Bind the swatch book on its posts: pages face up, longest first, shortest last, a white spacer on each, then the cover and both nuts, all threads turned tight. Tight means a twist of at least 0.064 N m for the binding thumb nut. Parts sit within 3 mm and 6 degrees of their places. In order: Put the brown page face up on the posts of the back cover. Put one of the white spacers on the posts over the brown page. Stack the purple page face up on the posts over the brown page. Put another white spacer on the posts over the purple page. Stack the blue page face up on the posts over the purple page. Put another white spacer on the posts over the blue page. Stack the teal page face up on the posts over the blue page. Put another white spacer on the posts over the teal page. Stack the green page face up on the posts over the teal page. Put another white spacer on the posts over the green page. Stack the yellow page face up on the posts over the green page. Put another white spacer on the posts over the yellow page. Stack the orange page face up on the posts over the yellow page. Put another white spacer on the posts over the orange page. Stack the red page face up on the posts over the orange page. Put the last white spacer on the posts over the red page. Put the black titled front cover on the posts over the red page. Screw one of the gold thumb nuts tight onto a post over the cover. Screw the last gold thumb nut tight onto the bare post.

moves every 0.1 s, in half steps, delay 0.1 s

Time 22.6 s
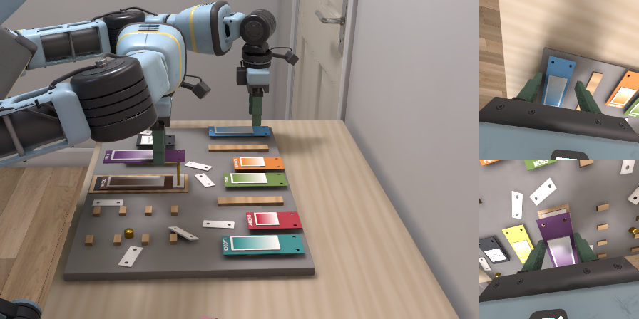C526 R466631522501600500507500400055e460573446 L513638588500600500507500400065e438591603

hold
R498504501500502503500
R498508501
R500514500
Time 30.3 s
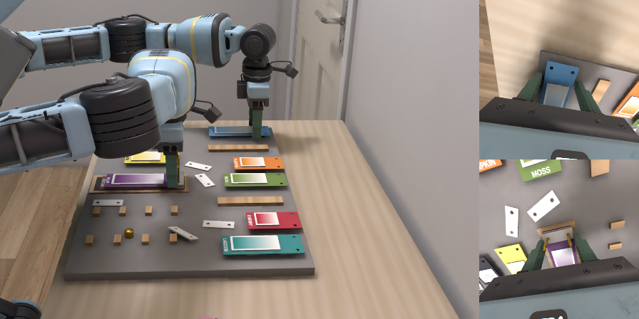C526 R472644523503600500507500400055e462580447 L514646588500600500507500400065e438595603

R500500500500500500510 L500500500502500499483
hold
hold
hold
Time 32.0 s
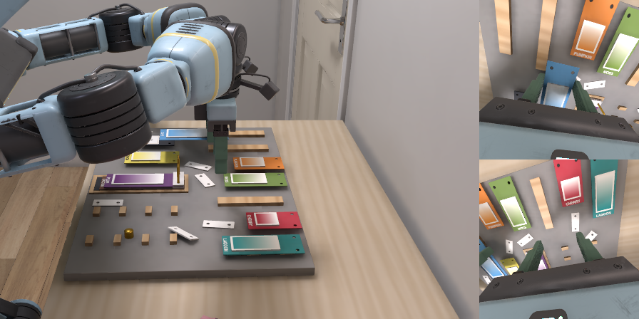C526 R500621493501600500507500400065e461572427 L486632549501600501507501400055e436590606

R578502417501500502500 L436484408
R579504416 L437494409500498500500
R577508420498500501500 L441502414
R559538436 L451510434
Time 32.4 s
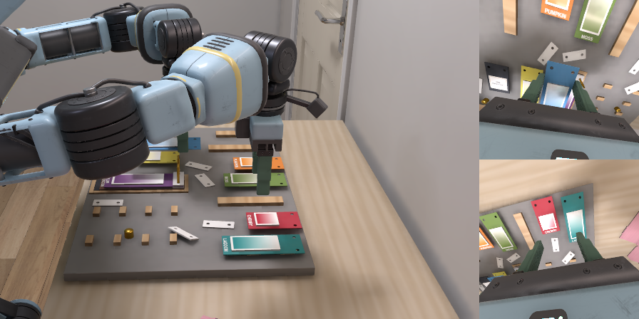C526 R519623472499600500507500400065e461576423 L471631527501600501508501400055e441588598

R541568455 L467512454
R523574477 L484508477
R508558494
R500530500
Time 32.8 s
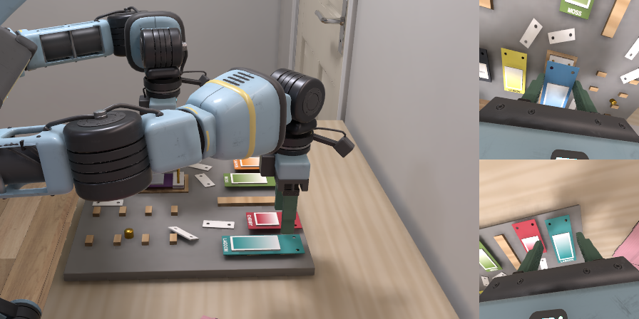C526 R523637468499600499507500400065e462583422 L468632523501600501508501400055e442589595

R498508501
hold
R500500500
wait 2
L500506500
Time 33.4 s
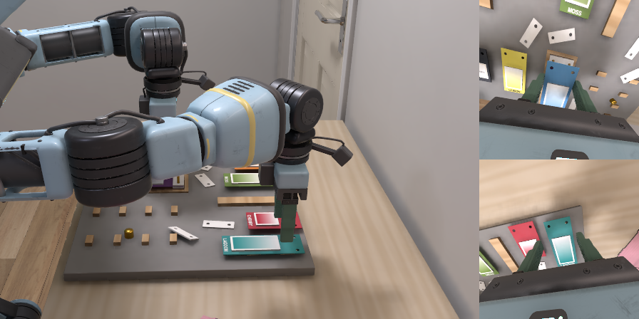C526 R523637468500600500507500400065e462584421 L468632523501600501508501400055e442589595

L498510501497502500500
L498516501
L501522502
L502532499e500510503
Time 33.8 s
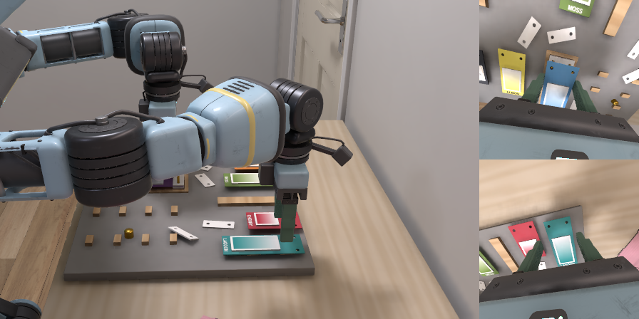C526 R523637468500600500507500400065e462584421 L468637523501600500507499400055e442591596

L502538499
L500538500
L500534500500500500510
L500520500
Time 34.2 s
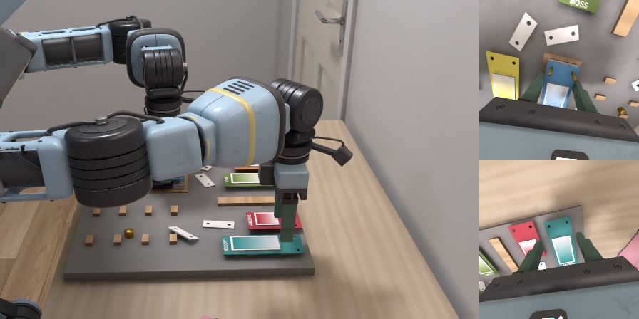C526 R523637468500600500507500400065e462584421 L468644523501600500507500400064e442595596

hold
hold
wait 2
L512484503500492500500
L531470507500482500500
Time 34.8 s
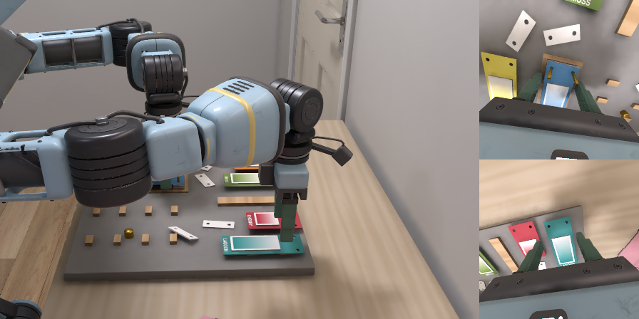C526 R523637468500600500507500400065e462584421 L470642523501600500511500401065e442595596

L561476513500464500500
L582488518500452503500
L576496517500456503500e510494477
L555498513500468500500e505488486
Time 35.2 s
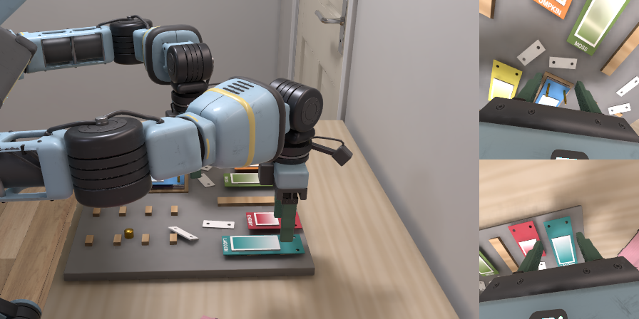C526 R523637468500600499507500400065e462584421 L484640527499600500538500408065e444593592

L528498506e502494493
L508498501499496498500
hold
hold
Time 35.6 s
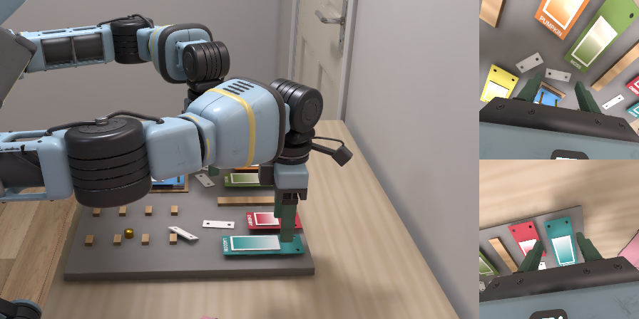C526 R523637468500600500507500400065e462584421 L487640527500600499545499411065e444592591

hold
L498522501
L498542501503500500500
L498542501
L500526500
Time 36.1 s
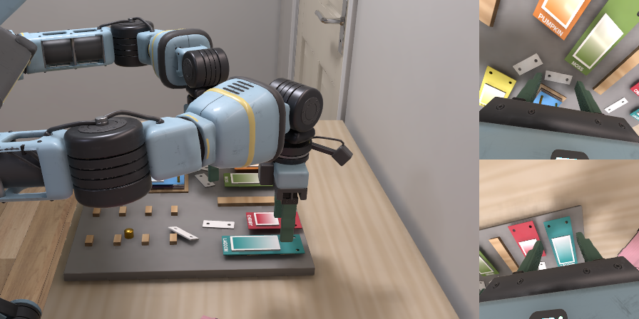C526 R523637468500600500507500400065e462584421 L487645527500600501545501410065e444595591

L500514500
hold
L500502500
L500502500500500500483
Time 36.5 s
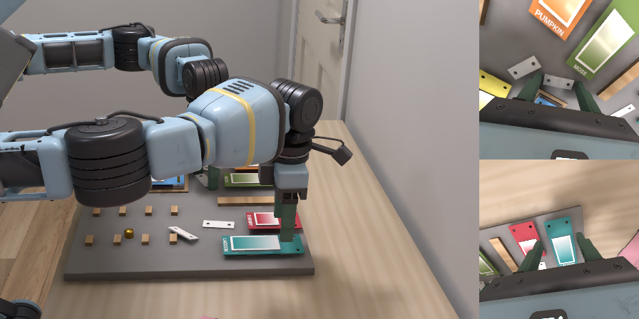C526 R523637468500600500507500400065e462584421 L487648527500600501545501410065e444596591

hold
hold
hold
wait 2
L497472500500500500490
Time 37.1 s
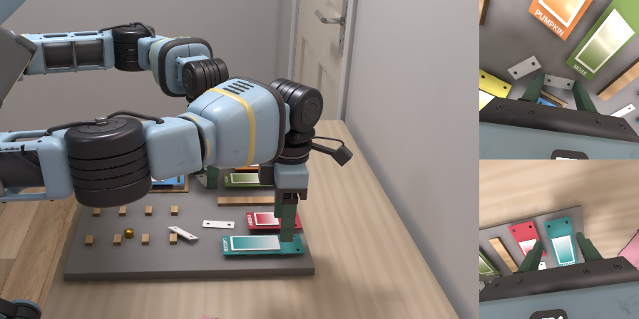C526 R523637468500600500507500400065e462584421 L487648527500600501545501410055e444596591

L490442497499506498500
L470422490499534498500
L448426485500560500500e495458506
L444456483503554500500
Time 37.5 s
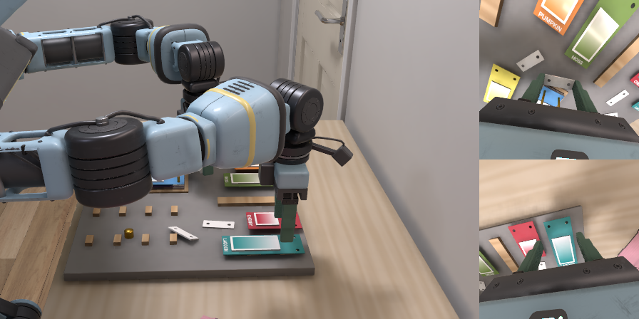C526 R523637468500600500507500400065e462584421 L481633525501600500522500402055e443589593

L451488485501534502500
L471502492
L492502499500504500500
hold
